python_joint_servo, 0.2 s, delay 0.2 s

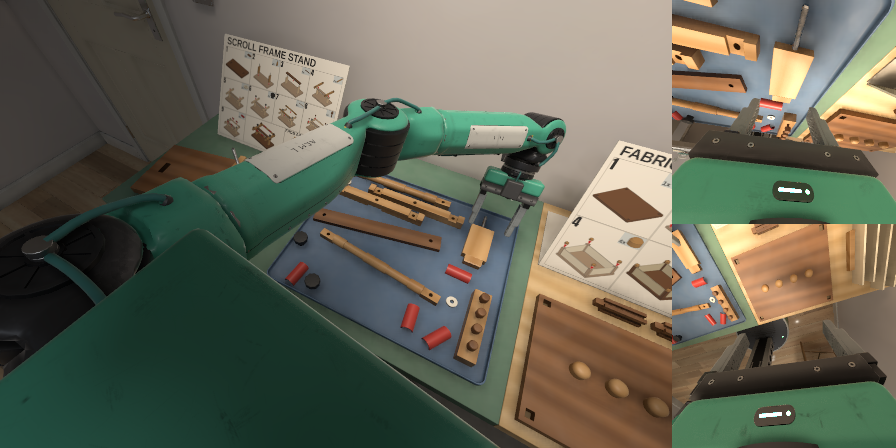R joints 116 65 -92 118 -70 103 -124, 462 -322 387, 0 0 -100, 0 -100 0, 110. L joints 79 1 -94 39 -73 99 -132, 663 9 87, -48 -7 -87, 17 -99 -1, 70. Torso joints 663. Base. Head 37 53. Camera 116 41 646, 48 36 -80, 60 -80 0
right.servo_j([2.026, 1.135, -1.608, 2.066, -1.220, 1.805, -2.172])
right.gripper.move(0.110)
left.servo_j([1.378, 0.018, -1.640, 0.676, -1.265, 1.724, -2.308])
left.gripper.move(0.070)
torso.move(0.663)
base.move(0.000, 0.000, 0.000)
head.move(0.639, 0.921)

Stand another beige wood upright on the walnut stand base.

right.servo_j([2.018, 1.138, -1.613, 2.073, -1.228, 1.795, -2.172])
left.servo_j([1.353, -0.035, -1.663, 0.571, -1.269, 1.732, -2.387])
torso.move(0.669)
head.move(0.636, 0.921)
